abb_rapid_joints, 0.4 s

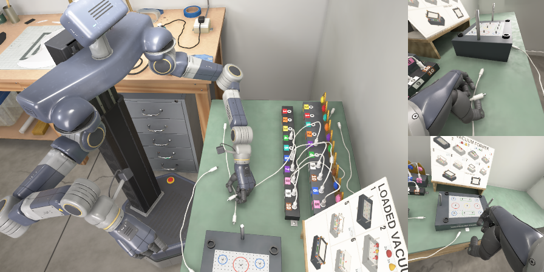R joints 89 81 -64 110 83 -78 33, 439 -354 258, 5 25 -97, 99 -17 0, 17, tips 17 25 106, 17 69 108, 7 44 74, -10 40 66, -22 39 59. L joints 36 58 -95 83 75 -38 21, 489 -24 11, -26 -42 -87, -86 52 0, 16, tips 17 -26 107, 17 -68 108, 7 -44 74, -10 -40 66, -21 -39 59. Torso joints 554. Base. Camera 792 -530 1032, -41 53 -74, 85 51 -11
T_ROB_R: MoveAbsJ [89.1,80.6,-64.3,110.1,83.3,-78.0,32.6], vmax, fine, tool0;
T_ROB_R: g_MoveTo 16.6;
T_ROB_R: Set_thumb [16.7,24.9,106.4];
T_ROB_R: Set_index [17.3,69.4,107.8];
T_ROB_R: Set_middle [6.5,43.5,74.0];
T_ROB_R: Set_ring [-9.9,39.9,65.8];
T_ROB_R: Set_little [-21.6,39.2,59.5];
T_ROB_L: MoveAbsJ [36.0,58.1,-95.4,83.0,74.9,-37.6,21.2], vmax, fine, tool0;
T_ROB_L: g_MoveTo 15.6;
T_ROB_L: Set_thumb [16.9,-25.6,106.6];
T_ROB_L: Set_index [17.2,-68.4,107.5];
T_ROB_L: Set_middle [6.6,-44.0,74.3];
T_ROB_L: Set_ring [-10.0,-40.2,66.0];
T_ROB_L: Set_little [-21.1,-39.0,59.5];
Set_torso [554.2];
Set_base [0.0,0.0,0.0];

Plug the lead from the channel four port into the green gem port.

T_ROB_R: MoveAbsJ [89.1,80.7,-64.3,110.1,83.3,-78.0,32.6], vmax, fine, tool0;
T_ROB_R: g_MoveTo 17.2;
T_ROB_R: Set_thumb [16.6,24.3,106.0];
T_ROB_R: Set_index [17.3,70.1,107.7];
T_ROB_R: Set_middle [6.6,43.8,73.7];
T_ROB_R: Set_ring [-9.9,39.8,65.8];
T_ROB_R: Set_little [-21.4,39.3,59.5];
T_ROB_L: MoveAbsJ [36.3,56.1,-96.3,81.6,73.4,-36.1,20.8], vmax, fine, tool0;
T_ROB_L: g_MoveTo 7.4;
T_ROB_L: Set_thumb [16.9,-29.8,106.6];
T_ROB_L: Set_index [18.5,-59.7,107.6];
T_ROB_L: Set_middle [6.6,-44.1,74.4];
T_ROB_L: Set_ring [-10.1,-39.5,65.7];
T_ROB_L: Set_little [-20.8,-38.9,59.5];
